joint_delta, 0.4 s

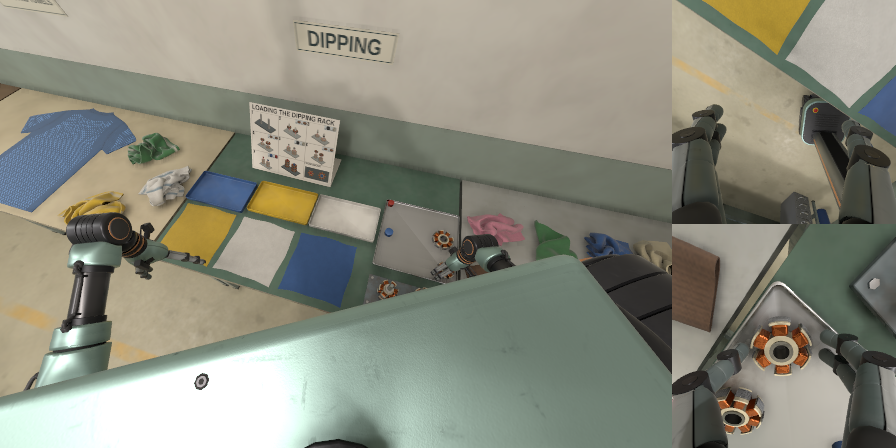R joints -20 38 79 41 -61 -111, 274 -492 25, 0 0 -100, -23 97 0, 78, tips 0 -48 145, 12 47 147, -12 47 147. L joints 4 35 102 36 -103 97, 430 401 233, 0 0 -100, 0 -100 0, 126, tips 0 75 145, 12 -74 147, -12 -74 147. Torso joints 930. Base. Camera 116 -15 874, 47 -11 -88, -23 -97 0

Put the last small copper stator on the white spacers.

R499499499499502500499t500502500i500498500m500498500 B500500500
